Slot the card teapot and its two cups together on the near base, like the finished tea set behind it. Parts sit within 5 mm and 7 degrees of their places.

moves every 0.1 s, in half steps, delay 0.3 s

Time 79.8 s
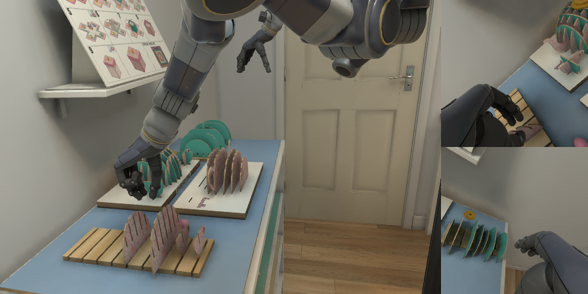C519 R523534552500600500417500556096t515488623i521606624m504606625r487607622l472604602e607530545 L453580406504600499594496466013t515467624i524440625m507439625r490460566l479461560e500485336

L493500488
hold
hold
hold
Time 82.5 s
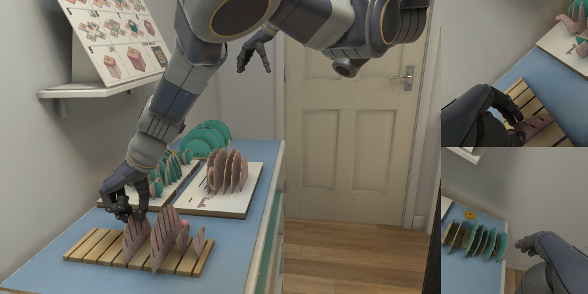C519 R523534552500600500417500556096t515488623i521606624m504606625r487607622l472604602e607530545 L448589399505600498594494468013t515467624i524440625m507439625r490460566l479461560e500491335

Lt500494500i498505499m499506498
Lt501492499i499504499m499505498
Lt501492498i499504499m499505498
Lt501490497i499505498m499505498
Lt501488496
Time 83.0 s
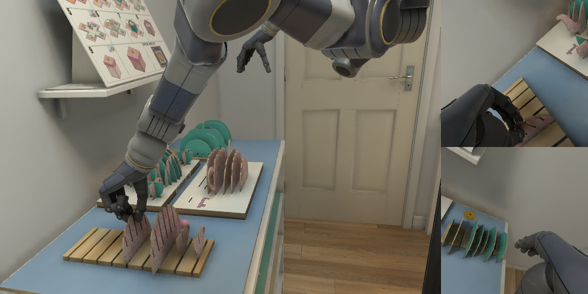C519 R523534552500600500417500556096t515488623i521606624m504606625r487607622l472604602e607530545 L448589399505600498594494468002t515462624i522445624m506445623r490460566l479461560e500490335

Lt502487496i499505498m500505497
Lt502486495i499506498m500506497
Lt502485494i500506498
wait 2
Le502508496
Le511528484
Le517542477
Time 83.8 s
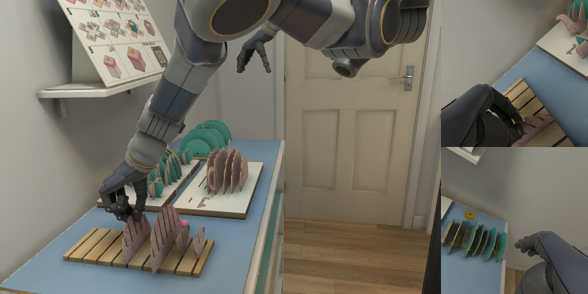C519 R523534552500600500417500556096t515488623i521606624m504606625r487607622l472604602e607530545 L448589399505600498594494468000t515459624i521445624m504447622r490460566l479461560e500490335

Le519552478
L502494499e520548480
L500476500e513512487
L501458502
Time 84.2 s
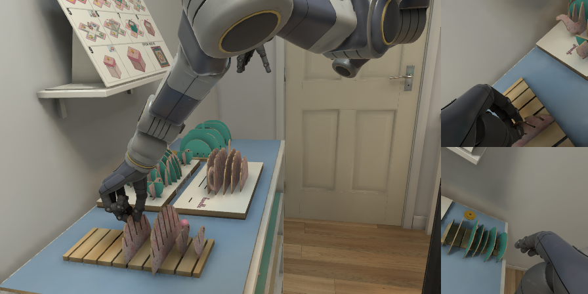C519 R523534552500600500417500556096t515488623i521606624m504606625r487607622l472604602e607530545 L448589399505600498594494468000t515459624i521445624m504447622r490460566l479461560e503496332

L503448500500500500500
L503452500
L503470500
hold
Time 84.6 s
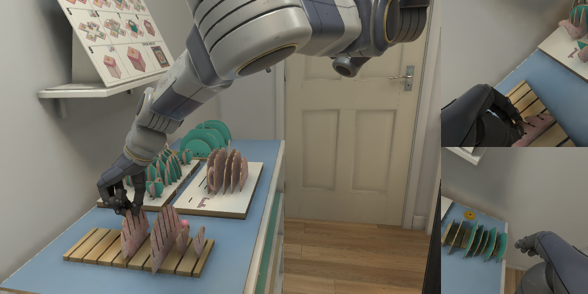C519 R523534552500600500417500556096t515488623i521606624m504606625r487607622l472604602e607530545 L447584399505600498594494468000t516459624i521445624m504447622r490460566l479461560e506499329

hold
hold
hold
L509498518
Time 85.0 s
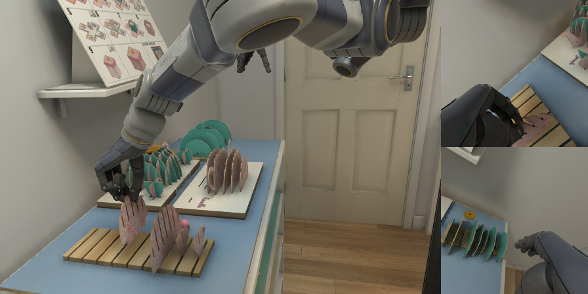C519 R523534552500600500417500556096t515488623i521606624m504606625r487607622l472604602e607530545 L448578399505600499594494468000t516459624i521445624m504447622r490460566l479461560e507494328

L516500538e478510517
L522500551501502502500e471512525
L525500559e470516523
L532502571501502502500e460522536
L536502583
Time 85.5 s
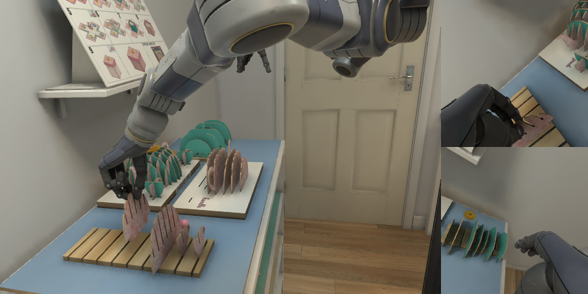C519 R523534551500600500417500556096t515488623i521606624m504606625r487607622l472604602e607530545 L449578403505600499594494468000t516459624i521445624m504447622r490460566l479461560e505495330

L540502591500502503500
L542502597e444532568
L541502599501502502500e445530583
L541502599501502502500e448524590
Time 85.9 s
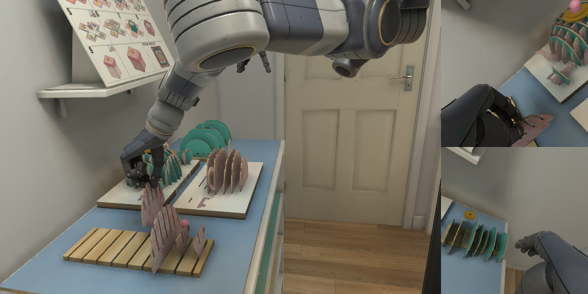C519 R523534552500600500417500556096t515488623i521606624m504606625r487607622l472604602e607530545 L455579419504600499594496466000t516459624i521445624m504447622r490460566l479461560e497500337

L542504597501502502500e455524595
L542502597502502503500e463526596
L542502597502502503500e472528605
L539502594e479522604
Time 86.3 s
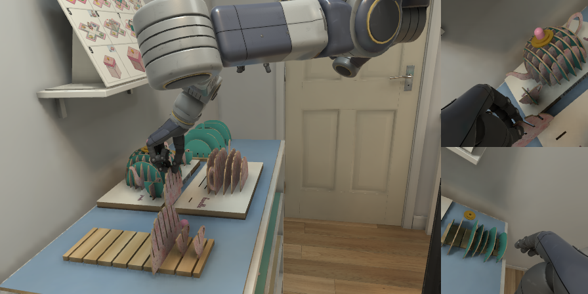C519 R523534552500600500417500556096t515488623i521606624m504606625r487607622l472604602e607530545 L464580440503600499594497465000t516459624i521445624m504447622r490460566l479461560e485506355

L537502588501502502500e488518600
L534504577e496514589
L526508560501502502500
L518512539
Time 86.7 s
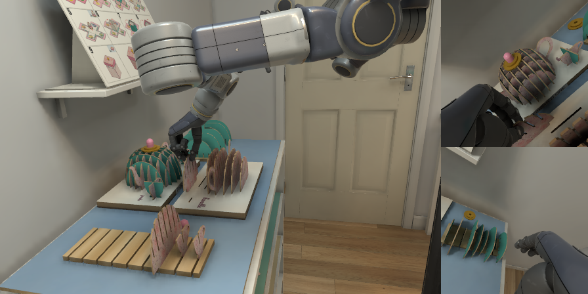C519 R523534552500600500417500556096t515488623i521606624m504606625r487607622l472604602e607530545 L472580462501600500593499464000t516459624i521445624m504447622r490460566l479461560e478511377

L509508518501500502500
L504502502
hold
hold
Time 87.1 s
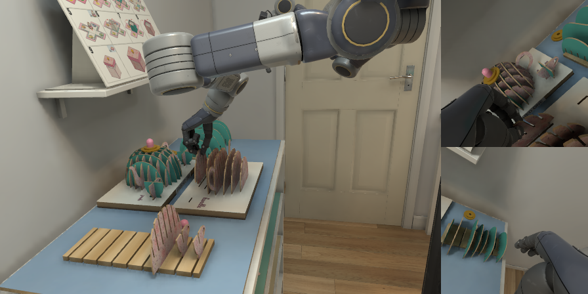C519 R524534552500600500417500556096t515488623i521606624m504606625r487607622l472604602e607530545 L478582476500600500593500463000t516459624i521445624m504447622r490460566l479461560e478515392

hold
hold
L500500497
hold
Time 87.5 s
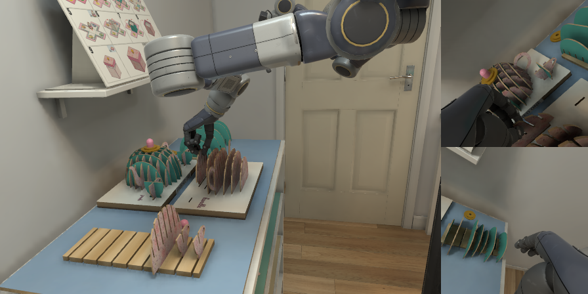C519 R524534552500600500417500556096t515488623i521606624m504606625r487607622l472604602e607530545 L478583477500600501593500463000t516459624i521445624m504447622r490460566l479461560e478515393

hold
L500498497
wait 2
L500504497
L500508497
L502510496
L503508498
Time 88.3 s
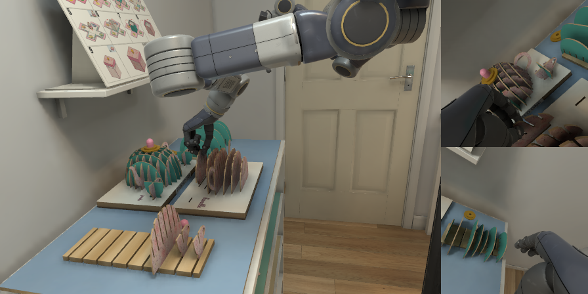C519 R524534552500600500417500556096t515488623i521606624m504606625r487607622l472604602e607530545 L478583477500600501593500463000t516459624i521445624m504447622r490460566l479461560e478515393

L502504499
hold
L502500499
hold
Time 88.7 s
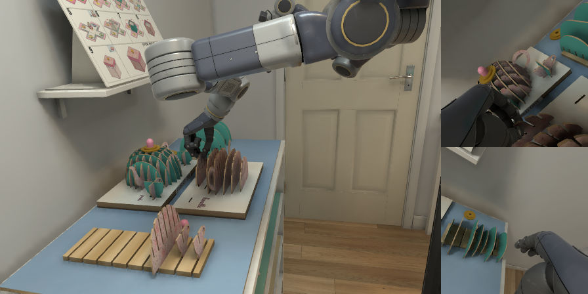C519 R524534552500600500417500556096t515488623i521606624m504606625r487607622l472604602e607530545 L478585476500600501593500463000t516459624i521445624m504447622r490460566l479461560e478516392

hold
L500508497
L500516497
hold
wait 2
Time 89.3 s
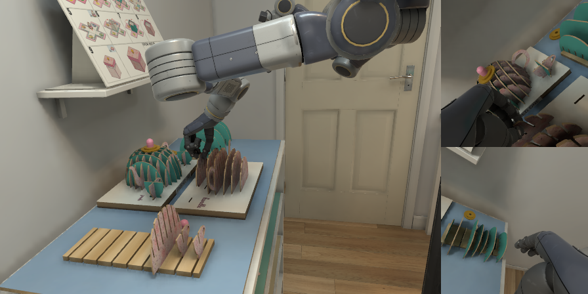C519 R524534552500600500417500556096t515488623i521606624m504606625r487607622l472604602e607530545 L478586476500600501593500463000t516459624i521445624m504447622r490460566l479461560e479517393

Lt499504499i500497500m500496501
Lt500502499i499497500
Lt501502499i499497500m500496501
Lt500505500i499497500m500495501
L502500499t499504501i500497500m500497501
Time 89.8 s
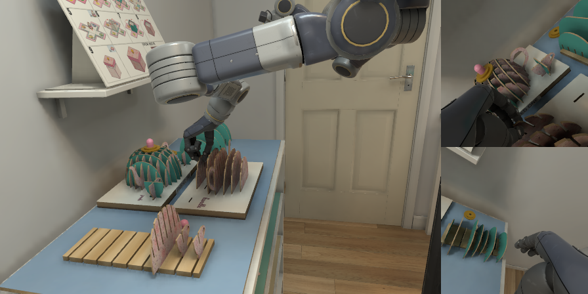C519 R524534552500600500417500556096t515488623i521606624m504606625r487607622l472604602e607530545 L478588476500600501593500463000t515460624i521445624m504447622r490460566l479461560e479518393

Li501499501m500499501
Lt499501501i501501500m500501501
hold
Li500501501
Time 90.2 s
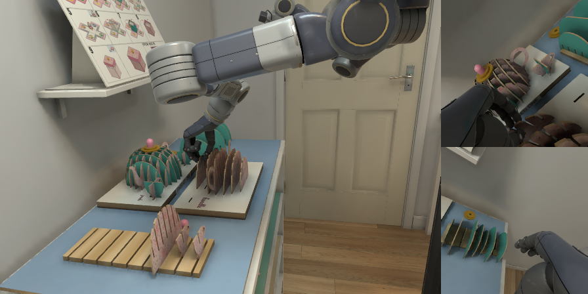C519 R524534552500600500417500556096t515488623i521606624m504606625r487607622l472604602e607530545 L478588476500600501593500463009t515465623i520440624m504441624r490460566l479461560e479518393

Li500501500
Li500500501
hold
L502496496t501501501i503498501m502498501e497490500
L501476494t501501500
L499454486i502499500m502498500
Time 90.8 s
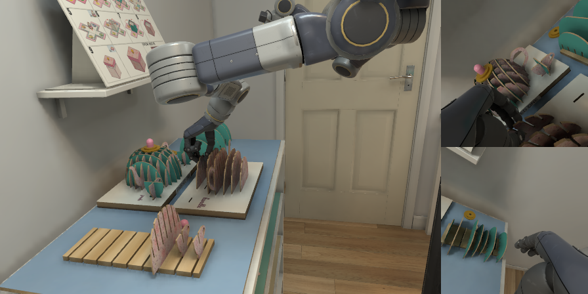C519 R524534552500600500417500556096t515488623i521606624m504606625r487607622l472604602e607530545 L478588477500600501593500463009t514466624i521442625m504442625r490460566l479461560e479518393

L493448455m501499500
L489456423499500498500e498470426
L484474401499498498500e504472401
L483492389499498498500e516480389
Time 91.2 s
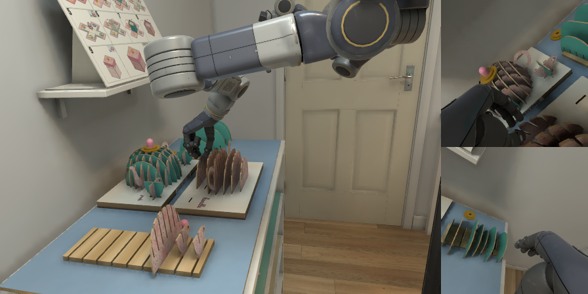C519 R524534552500600500417500556096t515488623i521606624m504606625r487607622l472604602e607530545 L478583475500600501593500463011t515466624i524440626m506440625r490460566l479461560e478515391

L482500388499498498500e527482384
L481500391499498498500e537480388
L484502391e549478389
L484502391499498498500e558472392
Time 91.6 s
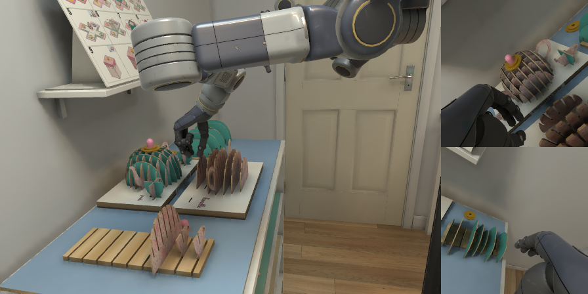C519 R524534552500600500417500556096t515488623i521606624m504606625r487607622l472604602e607530545 L475577456501600500593499464012t515467624i524440626m506439625r490460566l479461560e479509370

L483502389499498496500e567472400
L481500391e577468410
L484502394499498498500e579466422
L484500401e573460441
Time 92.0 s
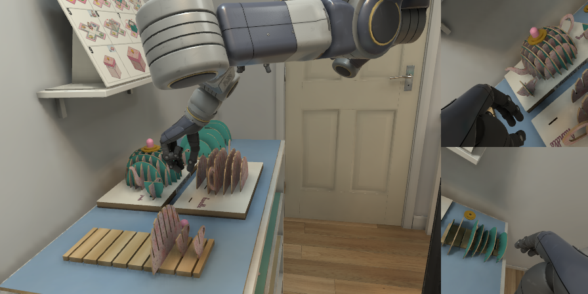C519 R523534552500600500417500556096t515488623i521606624m504606625r487607622l472604602e607530545 L470577432502600500594498465012t515467624i524440626m506439625r490460566l479461560e490504346

L487500417499498498500
L490500435
L493500448
L493500458500498500500
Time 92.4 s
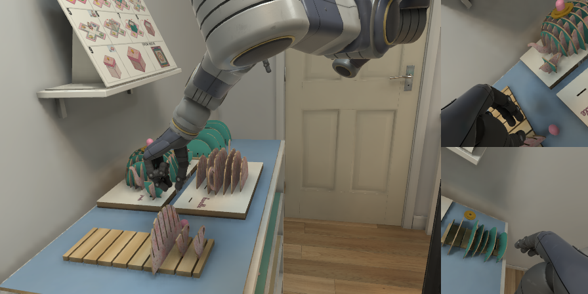C519 R523534552500600500417500556096t515488623i521606624m504606625r487607622l472604602e607530545 L467578409504600499594496466012t515467624i524440626m506439625r490460566l479461560e507496328

L498500474
hold
hold
hold
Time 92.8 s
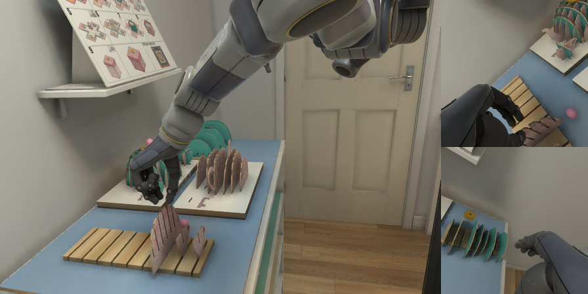C519 R523534552500600500417500556096t515488623i521606624m504606625r487607622l472604602e607530545 L464578396504600499594496467012t515467624i524440626m506439625r490460566l479461560e517492323

hold
hold
L503498500
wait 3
L500512500499500498500
L497524500499500496500
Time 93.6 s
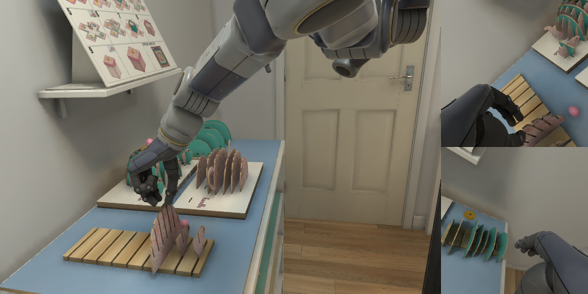C519 R523534552500600500417500556096t515488623i521606624m504606625r487607622l472604602e607530545 L464578395504600499594496467012t515467624i524440626m506439625r490460566l479461560e518491322

L497526500e483512508
L502522499
L504520499
L504518499
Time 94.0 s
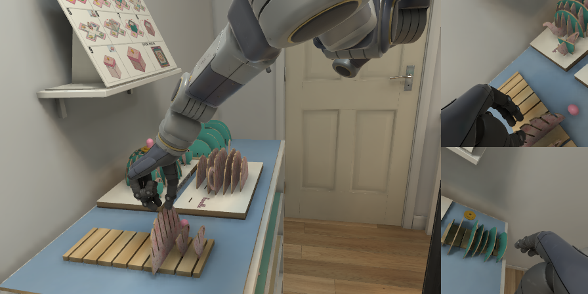C519 R523534552500600500417500556096t515488623i521606624m504606625r487607622l472604602e607530545 L464581395506600499594494467012t515467624i524440626m506439625r490460566l479461560e516493323

L504512499
hold
hold
hold
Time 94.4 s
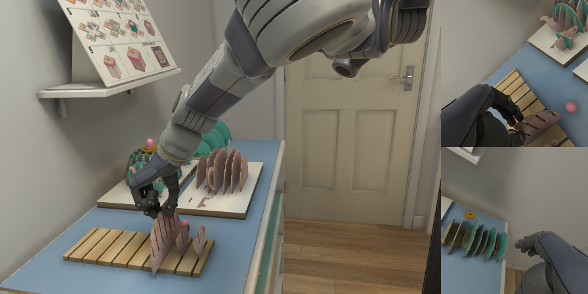C519 R523534552500600500417500556096t515488623i521606624m504606625r487607622l472604602e607530545 L464586395506600499594494467012t515467624i524440626m506439625r490460566l479461560e515497323

Lt500493499i498506498m499506497
hold
Lt500493499i498506498m499506497
Lt501493499i499505498m499505498
Li499505498m499505498
Lt500493499i499506498
